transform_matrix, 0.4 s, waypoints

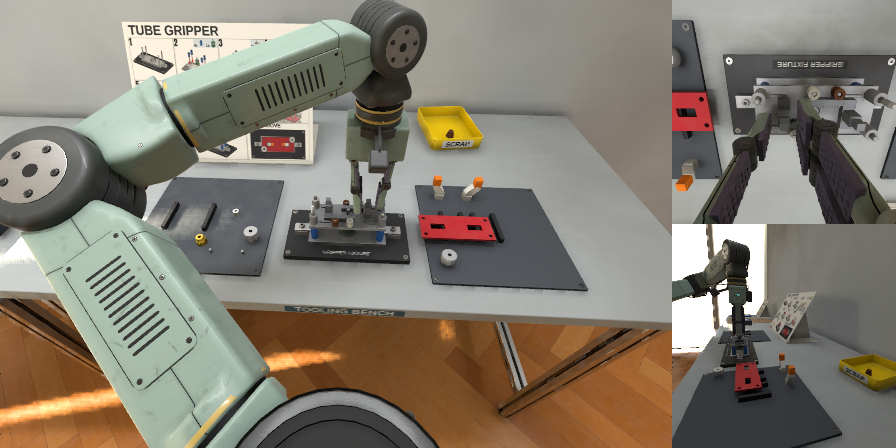R 634 -52 956, 0 0 -100, 4 100 0, 24. Base. Camera 236 1 1319, 68 1 -73, 1 -100 0
matrix: -0.999 0.043 -0.003 0.634 0.043 0.999 0.003 -0.052 0.003 0.003 -1.000 0.956; gripper: 0.024
base: 0.000 0.000 0.000

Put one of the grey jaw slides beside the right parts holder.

matrix: -0.999 0.042 -0.002 0.634 0.042 0.999 0.002 -0.052 0.002 0.002 -1.000 0.944
